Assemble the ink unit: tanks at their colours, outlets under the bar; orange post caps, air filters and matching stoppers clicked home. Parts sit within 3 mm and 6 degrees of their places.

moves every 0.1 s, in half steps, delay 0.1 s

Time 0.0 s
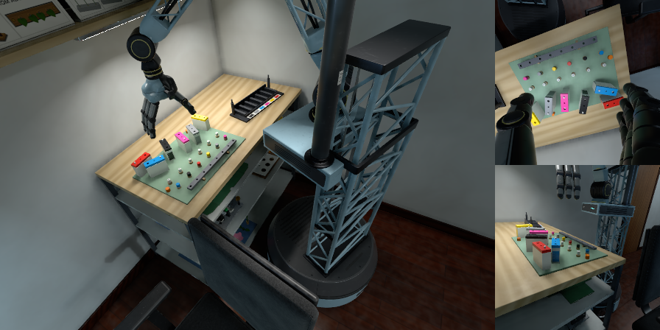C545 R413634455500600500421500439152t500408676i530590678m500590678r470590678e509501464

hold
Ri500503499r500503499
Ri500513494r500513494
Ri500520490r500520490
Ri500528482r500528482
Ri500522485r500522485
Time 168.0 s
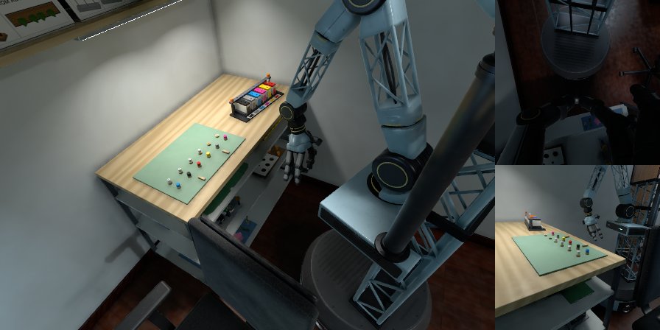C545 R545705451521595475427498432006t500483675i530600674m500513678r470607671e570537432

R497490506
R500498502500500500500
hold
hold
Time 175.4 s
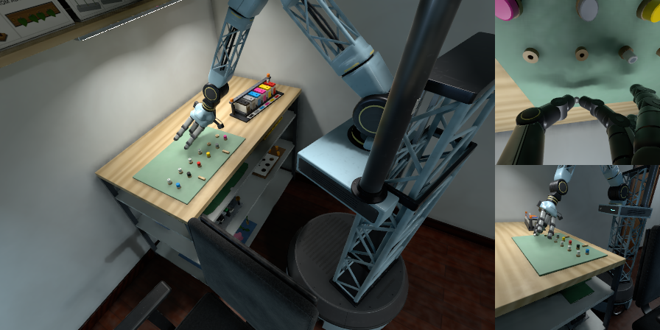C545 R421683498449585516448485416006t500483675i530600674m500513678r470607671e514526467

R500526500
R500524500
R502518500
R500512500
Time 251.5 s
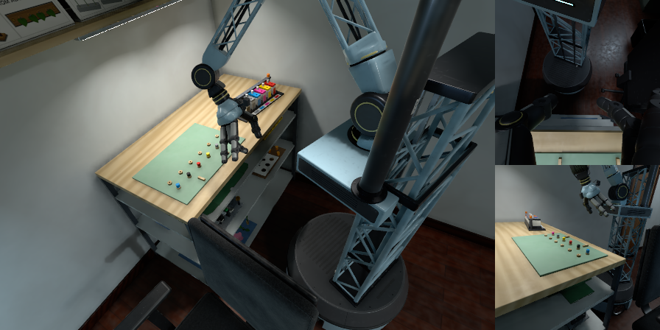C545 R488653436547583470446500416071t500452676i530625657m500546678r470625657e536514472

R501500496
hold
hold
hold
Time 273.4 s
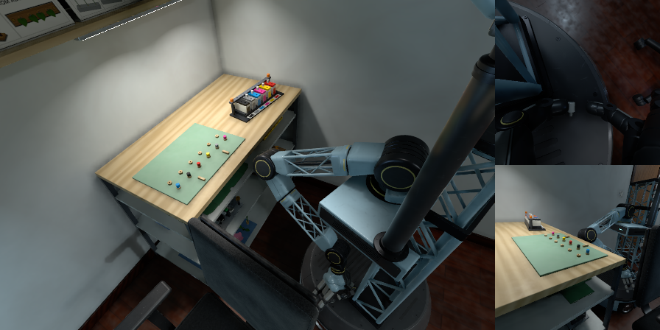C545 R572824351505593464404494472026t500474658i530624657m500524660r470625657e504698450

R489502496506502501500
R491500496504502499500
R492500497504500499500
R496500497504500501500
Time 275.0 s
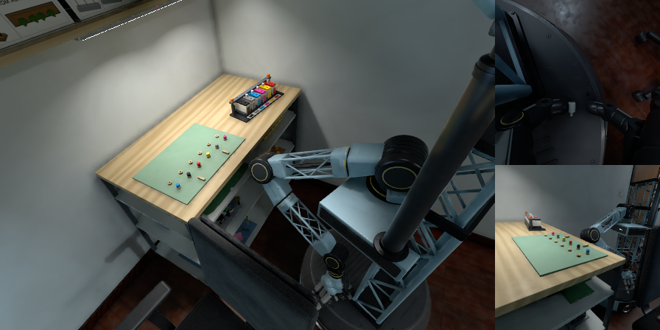C545 R569824350505595469404496473026t500474658i530624657m500524660r470625657e500697444

R500502502502498498500
hold
hold
Rt500502500m500498500
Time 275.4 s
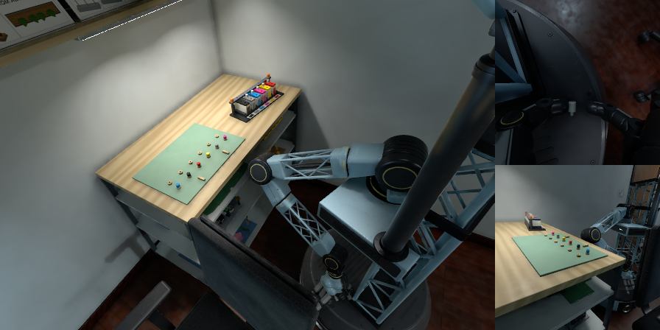C545 R569825350506595470404497471026t500474658i530624657m500524660r470625657e499696442

Rt500505500m500495500
Rt500505500
Rt500504500m500495500
Rt500503500m500495500
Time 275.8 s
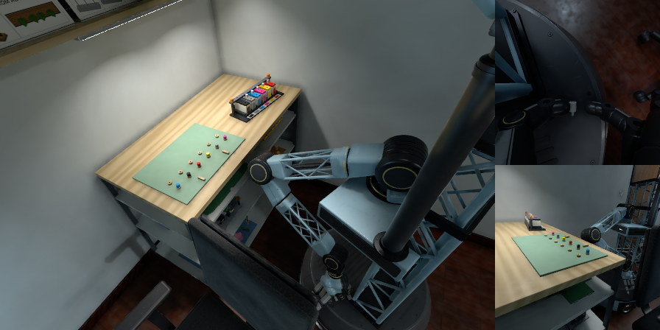C545 R569825350506595470404497472020t500477658i530624657m500520660r470625657e499696442

Rt500503500m500495500
Rt500503500m500495500
Rt500504500m500495500
Rt500504500m500495500
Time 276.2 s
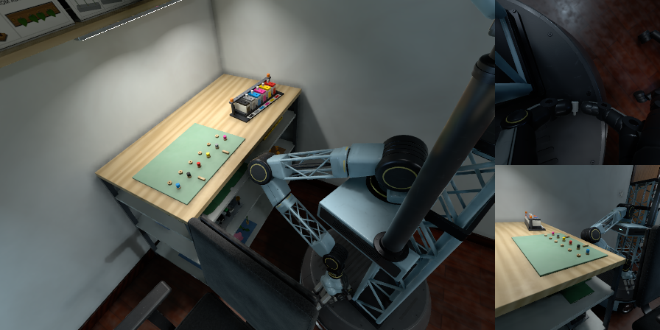C545 R569825350506595470404497472011t500480658i530624657m500515660r470625657e499696442

Rt500499500m500495500
Rm500495500
Rt500501499m500498499
R500500500t500504498i500494505m500497497r500496503
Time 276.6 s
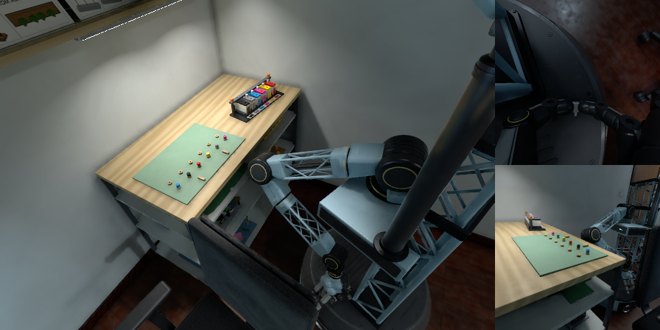C545 R569825350506595470404497472005t500481658i530624657m500510660r470625657e499696442

Rt500505498i500493506r500492506
Rt500505498i500493506m500496498r500492507
Ri500492506m500495498r500492506
Ri500492506r500492506
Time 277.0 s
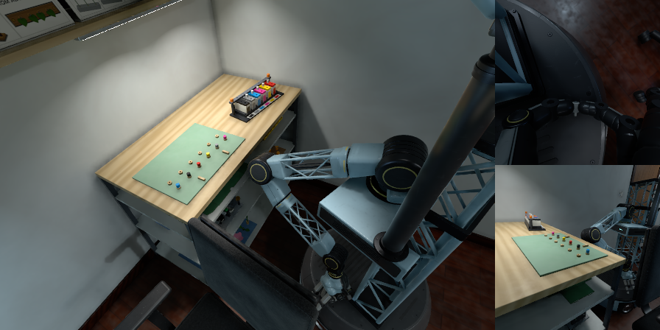C545 R569825350506595470404497472005t500482658i530619662m500511660r470618662e499696442

Ri500492506m500494497r500492505
Ri500492505r500492505
Ri500493505r500492505
Ri500495503r500492504
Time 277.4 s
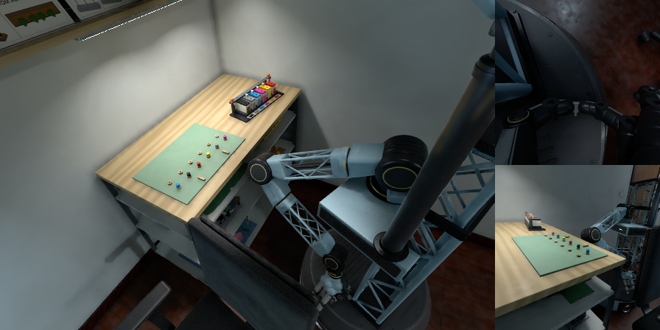C545 R569825350506595470404497472005t500482658i530610669m500511660r470609669e499696442

Ri500495502
Ri500499501r500494503
Ri500498501r500494504
Ri500497502
Ri500499500
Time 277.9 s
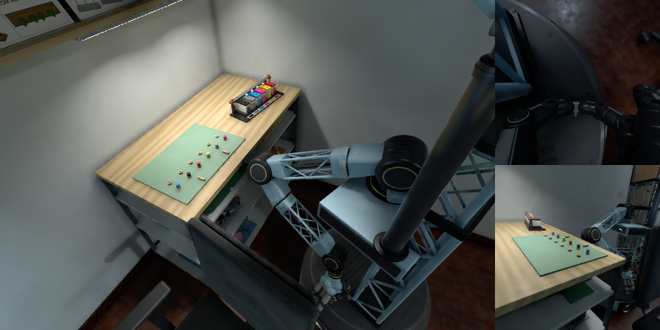C545 R569825350506595470404497471005t500482658i530604672m500511660r470606670e499696442

R502496498496502501500i500499500r500494503
R505492497493504503500r500495502
R504490499i500498501r500496502
R502490502r500496502
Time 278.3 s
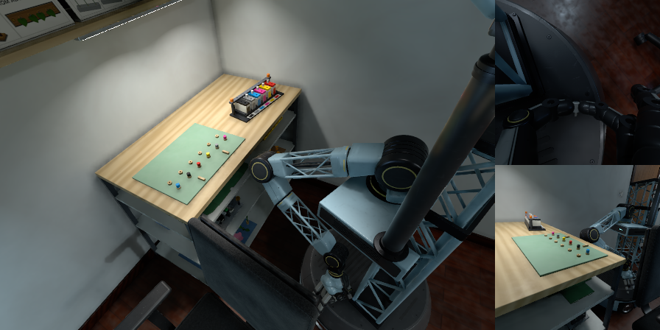C545 R569823350504595468404495473005t500482658i530602673m500511660r470604671e501697445

R499486504
R499484508
R498484514
R496484520
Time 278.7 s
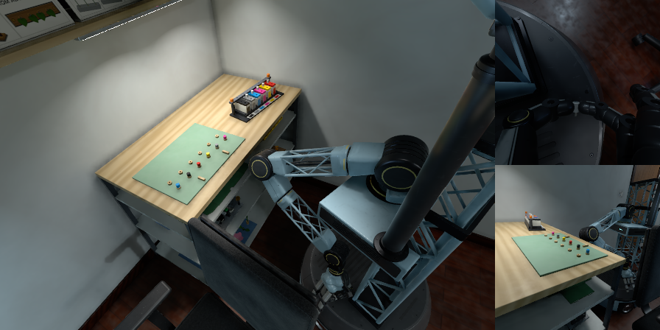C545 R569821351504595468404495473005t500482658i530600674m500511660r470601673e501695447

R497486528
R498488536
R499492540
R499496538
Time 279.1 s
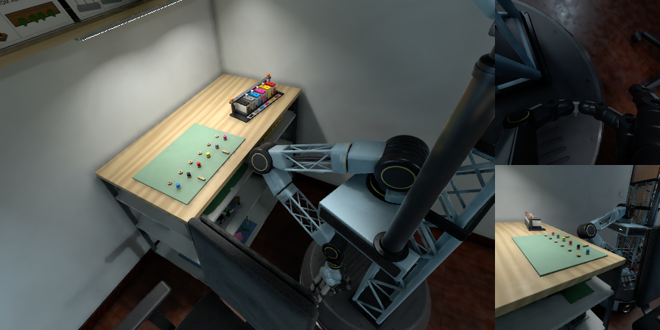C545 R568818358504595468404495473005t500482658i530600674m500511660r470601673e501690452

R500500524
hold
hold
hold
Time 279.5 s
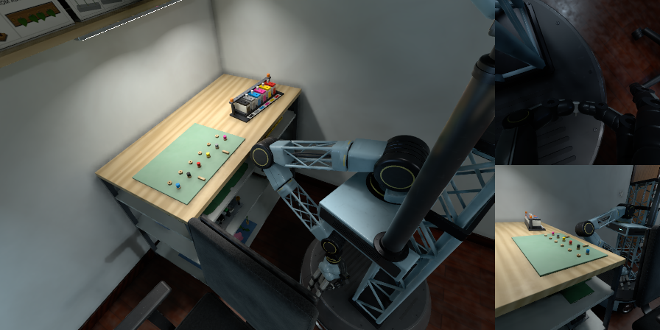C545 R568818362504594467404495473005t500482658i530600674m500511660r470601673e503687456

R499494506498498500500
R500488512494496497500
R498480524491494496500
R494470535487492494500
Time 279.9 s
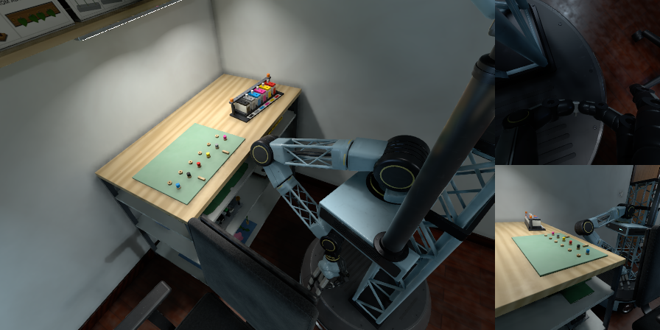C545 R568816363506594465404496472005t500482658i530600674m500511660r470601673e503684458

R493458548481488491500
R493448560478484488500
R492438570478484486500
R488430577480484486500
